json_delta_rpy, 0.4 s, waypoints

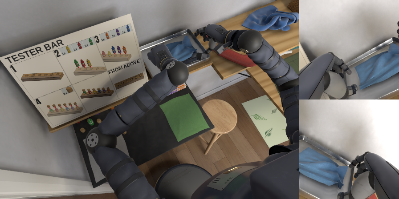R 589 -234 456, 31 14 -94, 95 -3 31, 46, tips 15 5 125, 15 89 126, 6 43 74, -10 40 66, -21 39 60. L 595 -50 457, 30 -17 -94, -95 3 -31, 16, tips 15 -25 125, 15 -68 125, 6 -43 74, -10 -40 66, -22 -39 59. Base. Camera 200 219 1085, 38 -20 -90, -47 -88 0

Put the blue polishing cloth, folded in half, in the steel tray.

{"right": {"position": {"x": 8.7, "y": -0.3, "z": -8.4}, "rotation": {"roll": -0.6, "pitch": 4.1, "yaw": -0.2}, "grip": 0.23, "thumb": {"thumb_x": 0.0, "thumb_y": 16.2, "thumb_z": -0.2}, "index": {"index_x": 0.0, "index_y": -17.0, "index_z": 0.0}, "middle": {"middle_x": 0.3, "middle_y": -0.1, "middle_z": 0.3}, "ring": {"ring_x": 0.0, "ring_y": 0.0, "ring_z": -0.1}, "little": {"little_x": 0.3, "little_y": -0.1, "little_z": 0.1}}, "left": {"position": {"x": 6.8, "y": -2.5, "z": -8.9}, "rotation": {"roll": 0.4, "pitch": 4.3, "yaw": 0.0}, "thumb": {"thumb_x": -0.4, "thumb_y": -0.4, "thumb_z": 0.2}, "index": {"index_x": -0.2, "index_y": -0.5, "index_z": -0.2}, "middle": {"middle_x": -0.1, "middle_y": -0.3, "middle_z": -0.2}, "ring": {"ring_x": 0.0, "ring_y": 0.1, "ring_z": 0.0}, "little": {"little_x": 0.8, "little_y": -0.1, "little_z": -0.3}}}
